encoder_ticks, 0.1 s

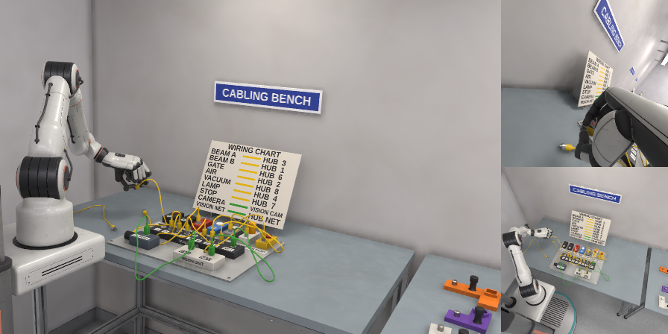R joints -38 37 98 135 -78 -21, 665 204 110, 29 -22 -93, 53 -77 35, 0, tips 24 50 154, 26 80 156, 9 64 90, -14 61 80, -31 59 72. Torso joints 573. Base. Camera -796 -1127 671, 85 48 -22, 50 -87 6
1612,2474,3162,3578,1160,1814,0,24,50,154,26,80,156,9,64,90,-14,61,80,-31,59,72,573,0,0,2048

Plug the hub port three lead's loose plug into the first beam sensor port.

1624,2455,3206,3504,1159,1705,0,28,73,142,31,59,143,9,63,90,-14,61,80,-30,59,72,573,0,0,2048
